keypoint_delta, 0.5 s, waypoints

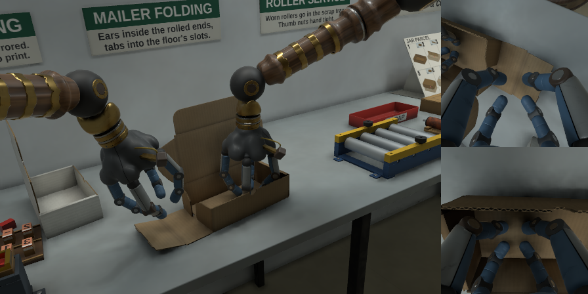R 40 461 823, -3 100 3, -99 -4 14, 35, tips 0 -28 179, 28 3 180, 0 26 179, -26 0 179. L -162 388 669, 30 92 23, 15 19 -97, 44, tips 0 32 179, 31 0 179, 0 -32 179, -31 0 179. Base. Camera 1283, -3 38 93, 100 8 0

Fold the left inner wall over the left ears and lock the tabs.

R503514497505500502496499504t500498501i513490505m500500500r500500500 L459540472497499513525487501t500500500i500500500m500500500r500500500 B500500500
